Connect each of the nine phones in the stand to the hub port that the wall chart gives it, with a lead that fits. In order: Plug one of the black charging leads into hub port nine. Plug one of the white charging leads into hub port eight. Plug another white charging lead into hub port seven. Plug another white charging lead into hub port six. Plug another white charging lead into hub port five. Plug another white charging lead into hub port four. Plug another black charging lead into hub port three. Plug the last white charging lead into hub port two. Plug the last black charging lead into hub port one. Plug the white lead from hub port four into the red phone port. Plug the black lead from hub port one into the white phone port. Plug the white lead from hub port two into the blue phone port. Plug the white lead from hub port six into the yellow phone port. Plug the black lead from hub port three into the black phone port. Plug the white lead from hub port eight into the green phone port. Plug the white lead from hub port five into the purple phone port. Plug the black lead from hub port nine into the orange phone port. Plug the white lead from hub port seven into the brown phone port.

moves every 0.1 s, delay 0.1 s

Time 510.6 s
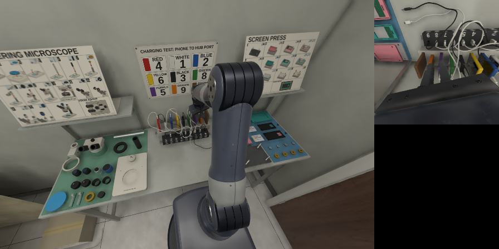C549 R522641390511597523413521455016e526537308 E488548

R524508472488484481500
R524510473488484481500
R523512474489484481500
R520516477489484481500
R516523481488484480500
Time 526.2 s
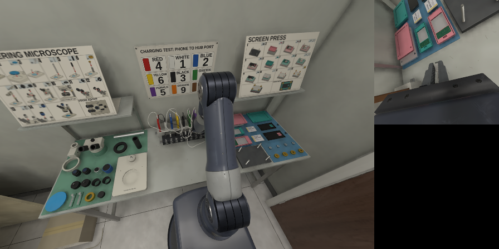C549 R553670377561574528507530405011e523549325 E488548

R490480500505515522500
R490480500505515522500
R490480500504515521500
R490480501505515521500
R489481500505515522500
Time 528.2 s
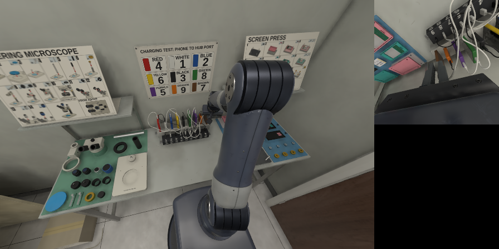C549 R536640391504591541400500509011e533534302 E488548

R500500520501527500500
R500501519501527500500
R501501519500527501500
R501501519500527501500
R500501518500527500500
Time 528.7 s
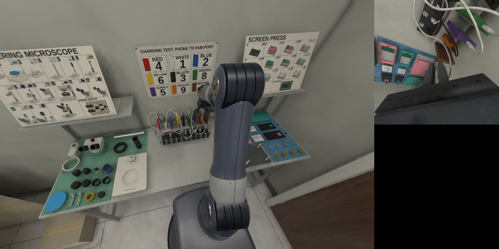C549 R536641402523591534418500557011e528540313 E488548

R499503517500527500500
R499505516501526500500
R498505515501526500500
R499505513500525500500
R500504511500521500500
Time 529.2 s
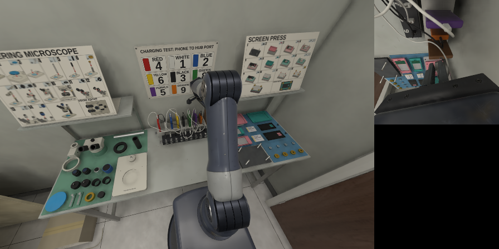C549 R536643412537591519456499590011e524550326 E488548

R500503508500515500500
R500501503500508500500
R500500500
hold
hold
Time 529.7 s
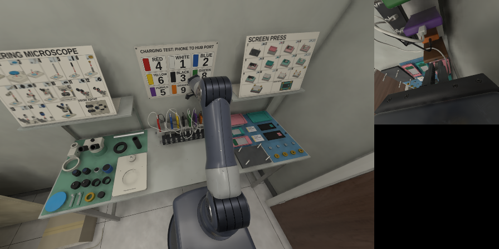C549 R535644416540591509479499598011e523558333 E488548

R501503499
R501506499
R501506499
R501505499
R501507499
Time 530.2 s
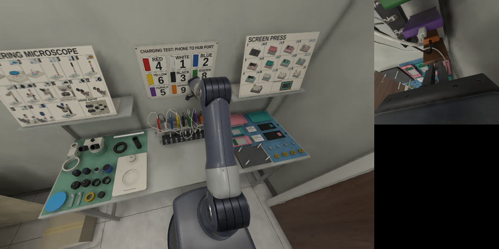C549 R536647416540591509479499598011e523558334 E488548

R500510499
R500512499
R500513499
R500506499
R500503499
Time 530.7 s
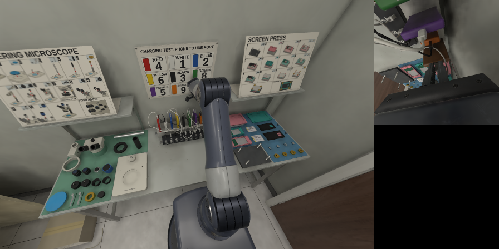C549 R536648416541591510479499598011e522559335 E488548

hold
hold
R501503499500500501510
R500503499500500501507
hold
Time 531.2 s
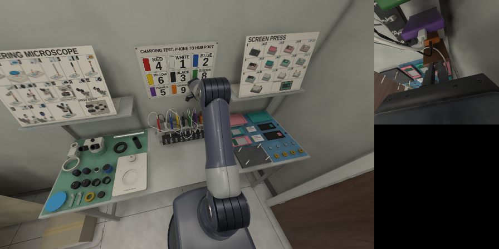C549 R535649416540591509479499598016e522559335 E488548

hold
R498492499
R493480497
R489473495501500499500
R490474493
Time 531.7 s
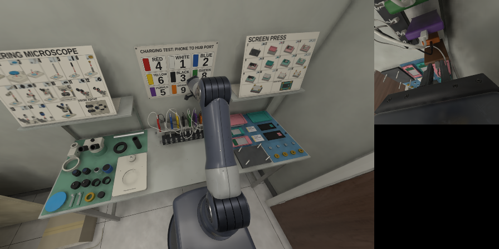C549 R533644415540591510479499598018e522558333 E488548

R489475488500496499500
R486473481501489499500
R483476473502481499500
R483482467502473499500
R483488465503468498500
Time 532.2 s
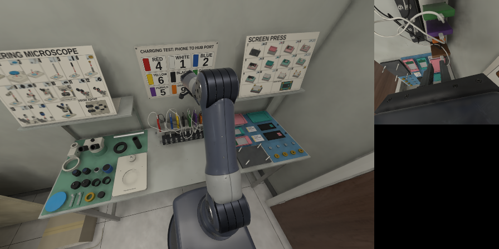C549 R525631405539590521457497590018e520546320 E488548

R484489465503467498500
R483489465503466498500
R483489465503466498500
R484489465503466498500
R485489467503467498500
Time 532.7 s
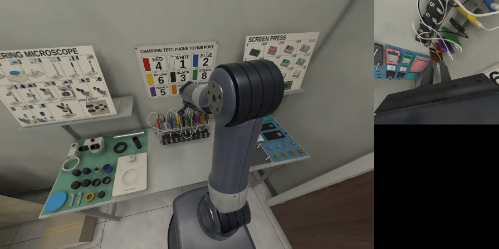C549 R516625386521586547411496546018e524531293 E488548

R484490467503467498500
R484490467503466498500
R486491472503470498500
R490492478502477499500
R494495487501486499500
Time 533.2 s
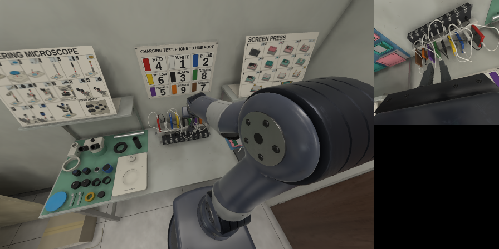C549 R507620370493582556401500488018e531526270 E488548

R497498495
R499500499499498500500
hold
hold
hold
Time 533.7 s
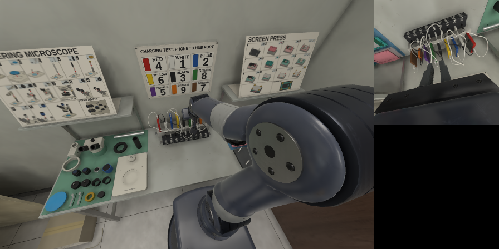C549 R506619367488582555402500479018e532526266 E488548

hold
hold
R500501500
hold
hold
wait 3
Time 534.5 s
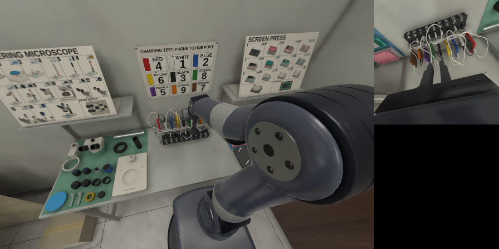C549 R506619367488582555402500479018e532526266 E488548

hold
hold
hold
hold
hold
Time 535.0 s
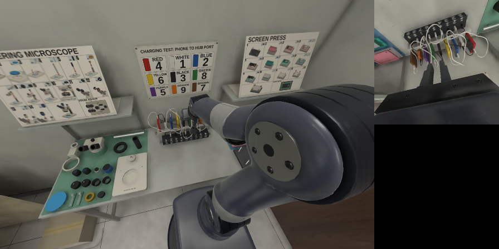C549 R506619367488582555402500479018e532526266 E488548

done
